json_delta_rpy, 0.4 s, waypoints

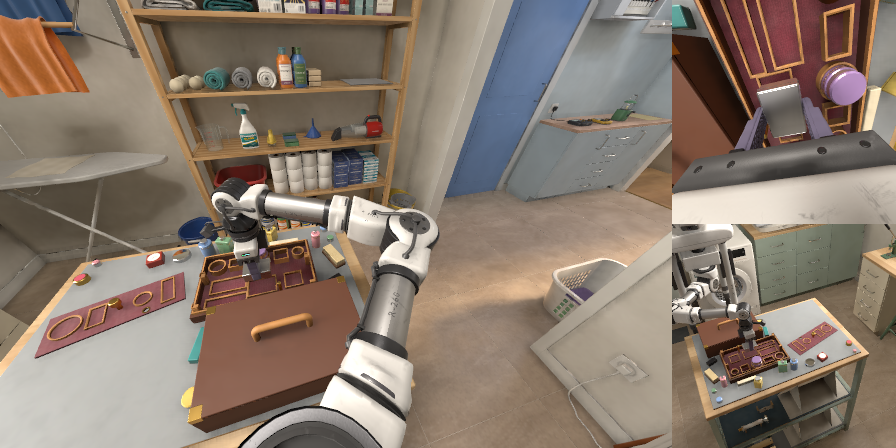R 698 83 96, 1 0 -100, 100 0 1, 49. Base. Camera 253 -22 568, 76 -20 -62, -26 -97 0

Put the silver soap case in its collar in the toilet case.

{"arm": {"position": {"x": -10.2, "y": -1.6, "z": -34.4}, "rotation": {"roll": 0.1, "pitch": 0.3, "yaw": 0.0}, "grip": 0.34}, "base": {"forward": 0.0, "left": 0.1, "turn_left": 0.0}}
